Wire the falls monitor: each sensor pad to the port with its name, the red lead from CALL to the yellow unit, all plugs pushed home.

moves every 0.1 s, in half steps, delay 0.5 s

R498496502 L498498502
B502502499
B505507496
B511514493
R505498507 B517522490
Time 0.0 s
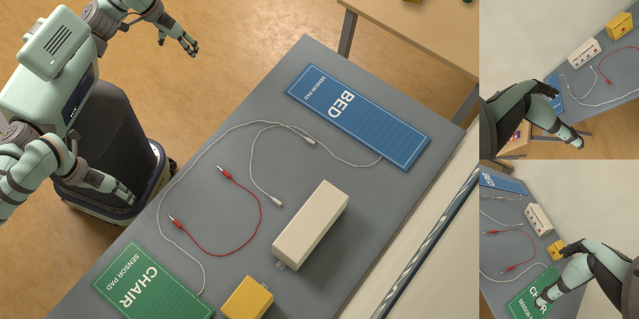C567 R413782345500600500592500461081t513490603i518589604m503590605e333775326 L447780448500600500408500539081t513510603i518411604m503410605e434766525

B522529486
B526534483
B531539481
B535544479
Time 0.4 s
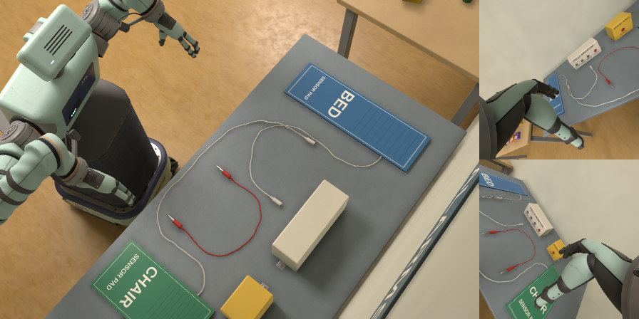C567 R413782346500600500592500460081t513490603i518589604m503590605e335775328 L449780447500600500408500540081t513510603i518411604m503410605e438766526

B538548476
B540551475
B542553474
B542553474
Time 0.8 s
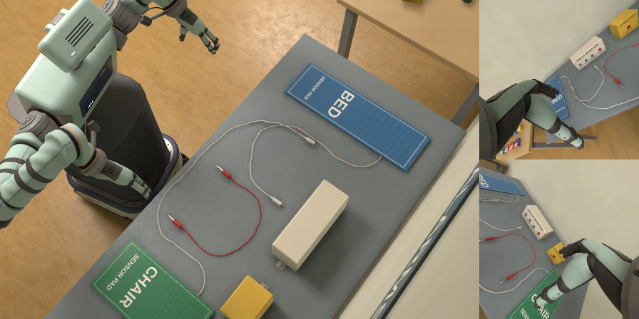C567 R425782351500600500590500455081t513490603i518589604m503590605e345775336 L466780451500600500410500544081t513510603i518411604m503410605e458766529

B542554473
B542553474
B540551475
B538548476
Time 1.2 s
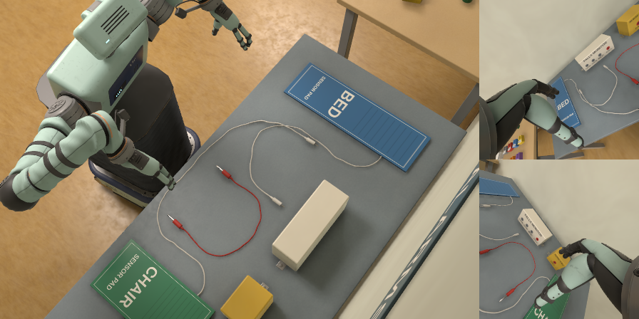C567 R442782357500600500586500449081t513490603i518589604m503590605e361775349 L490780454500600500414500551081t513510603i518411604m503410605e488766532

B535544478
B531539481
B527534483
B522529486
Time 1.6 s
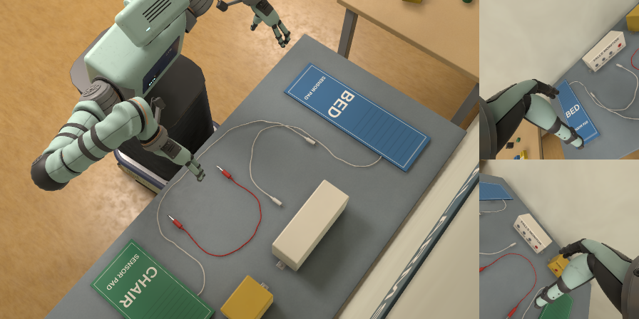C567 R460782363500600500582500442081t513490603i518589604m503590605e378775360 L516780455500600500418500558081t513510603i518411604m503410605e519766533

B517522489
B512515493
B506508496
hold
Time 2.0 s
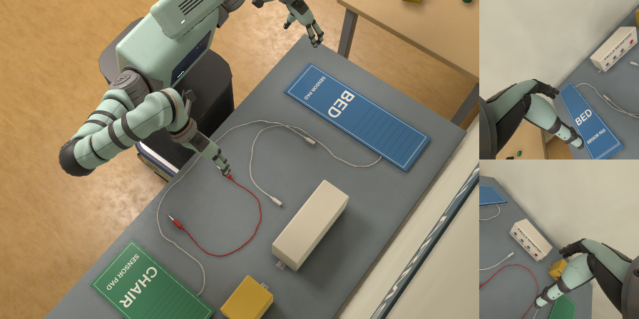C567 R474782365500600500578500437081t513490603i518589604m503590605e392775368 L535781454500600500422500563081t513510603i518411604m503410605e543766532

hold
hold
hold
hold
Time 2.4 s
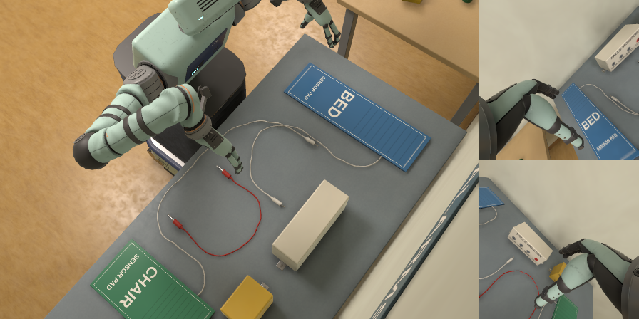C567 R480782366500600500576500435081t513490603i518589604m503590605e397776371 L543781453500600500424500565081t513510603i518411604m503410605e553766531

hold
hold
hold
hold
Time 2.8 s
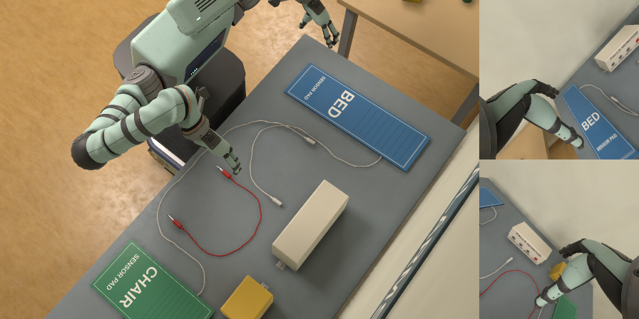C567 R478782366500600500576500435081t513490603i518589604m503590605e397775371 L542780453500600500424500565081t513510603i518411604m503410605e553766531

hold
Rm500499500
Ri498500500m500487500
Ri497500500m500460488
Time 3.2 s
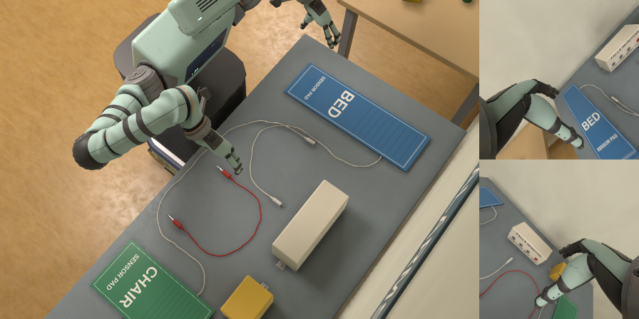C567 R479782366500600500576500435081t513490603i518589604m503590605e397775371 L542780453500600500424500565081t513510603i518411604m503410605e553766531

Ri496500500m501454471
Ri497500500m502465460
Rm502484469
Ri499500500
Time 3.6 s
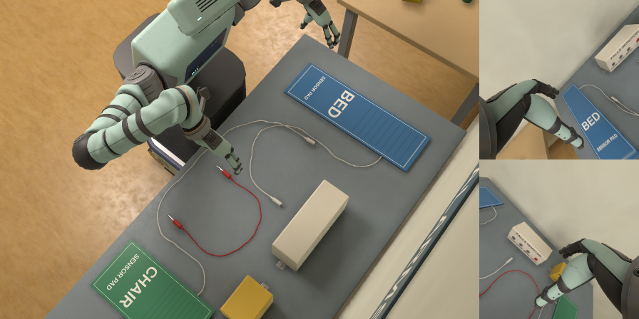C567 R479782366500600500576500435081t513490603i517589604m503586605e397775371 L543780453500600500424500565081t513510603i518411604m503410605e553766531

hold
hold
hold
R503502507504500499500
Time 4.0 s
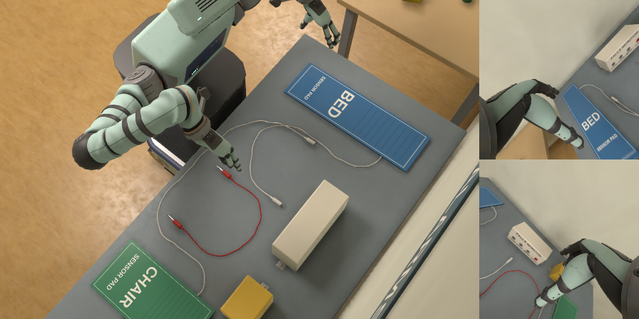C567 R479782366500600500576500435061t513490603i513589604m505538568e397775371 L542780453500600500424500565081t513510603i518411604m503410605e553766531

R508508512511500496500
R512514519520500492500
R517520528529500488500
R521524537538502485500e493512496
R525524546548504483500e493512496
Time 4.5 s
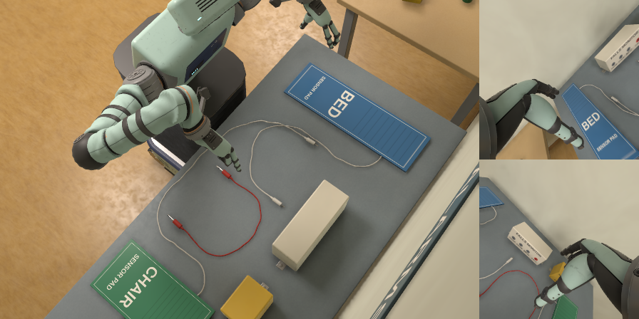C567 R479782366500600501576500435060t513490603i513589604m505536563e397776371 L542780453500600500424500565081t513510603i518411604m503410605e553766531

R528520555561508482500e491518494
R528512561575514481500e489520494
R530500563588520481500e487522495
R529486557599528484500e484522497
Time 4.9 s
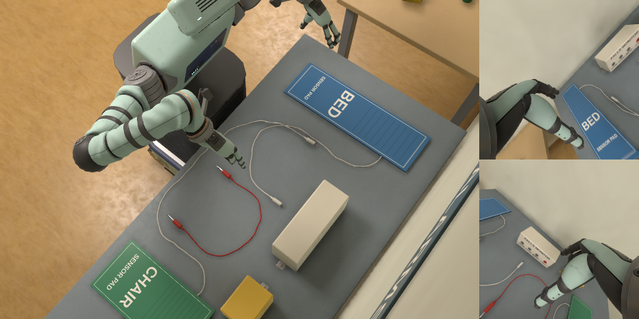C567 R483787371507598518576507436060t513490603i513589604m505536563e396778370 L542780453500600500424500565081t513510603i518411604m503410605e553766531

R530472545611534488500
R529458526622542493500
R531452500631548498500
R529452467638552504500
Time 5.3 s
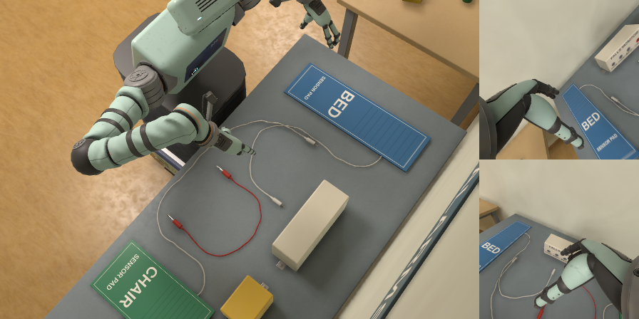C567 R490790385523576561573528438060t513490603i513589604m505536563e394782369 L542780453500600500424500565081t513510603i518411604m503410605e553766531

R528464434645554512500
R523486407648556516500
R513514386647560518500
R501544378645562520500
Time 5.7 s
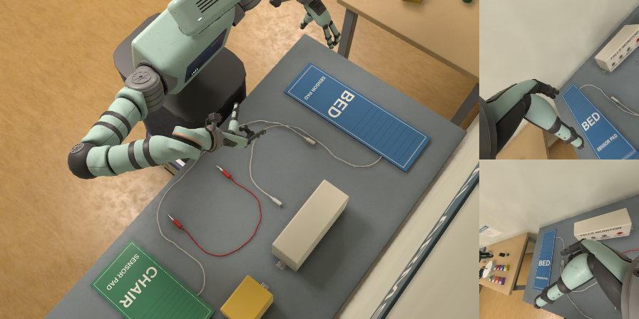C567 R498781393549505587562568461060t513490603i513589604m505536563e389787369 L542780453500600500424500565081t513510603i518411604m503410605e553766531

R486572379639562520500
R474596390630560521500
R460614408623560519500
R449622430612560519500
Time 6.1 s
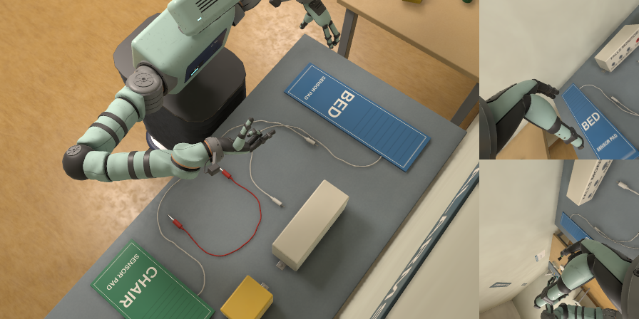C567 R504774374578443524552582526060t513490603i513589604m505536563e384790370 L542780453500600500424500565081t513510603i518411604m503410605e553766531

R443620451600558519500
R443610472586552518500
R444596486572546517500
R449578500558540514500
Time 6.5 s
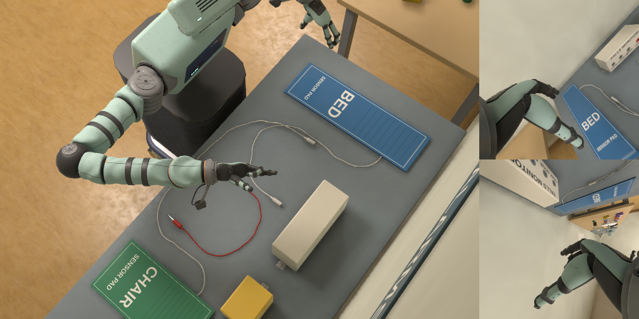C567 R500793346575476438566538565060t513490603i513589604m505536563e380791372 L542780453500600500424500565081t513510603i518411604m503410605e553766531

R458558506545532511500
R470540506531522508500
R482520507517514506500
R493506505507506504500
